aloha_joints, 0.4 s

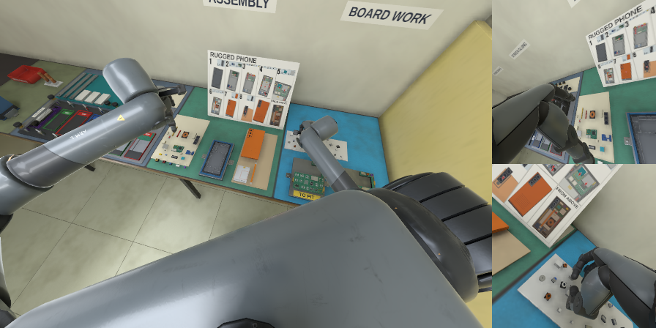R joints -12 29 -1 105 6 -60 38, 479 -444 38, 0 -1 -100, 88 -47 0, 3, tips 17 33 108, 25 60 109, 6 44 75, -13 40 66. L joints 56 52 -59 118 39 -83 74, 582 78 268, 0 0 -100, -100 0 0, 96, tips 17 13 122, 29 -106 123, 6 -107 125, -18 -107 121. Torso joints 760. Base. Camera 112 -22 676, 45 -16 -88, -34 -94 0
[0.971, 0.904, -1.030, 2.064, 0.673, -1.456, 1.292, 1.00, 0.017, 0.013, 0.122, 0.029, -0.106, 0.123, 0.006, -0.107, 0.125, -0.018, -0.107, 0.121, -0.217, 0.501, -0.011, 1.832, 0.111, -1.053, 0.658, 0.03, 0.017, 0.033, 0.108, 0.025, 0.060, 0.109, 0.006, 0.044, 0.075, -0.013, 0.040, 0.066, 0.760, 0.000, 0.000, 0.000]

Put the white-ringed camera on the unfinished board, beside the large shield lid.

[0.971, 0.903, -1.030, 2.063, 0.674, -1.456, 1.291, 1.00, 0.017, 0.013, 0.122, 0.029, -0.106, 0.123, 0.006, -0.107, 0.125, -0.018, -0.107, 0.121, -0.190, 0.485, -0.028, 1.778, 0.087, -1.021, 0.667, 0.03, 0.017, 0.032, 0.107, 0.025, 0.060, 0.109, 0.006, 0.044, 0.075, -0.013, 0.040, 0.067, 0.760, 0.000, 0.000, 0.000]
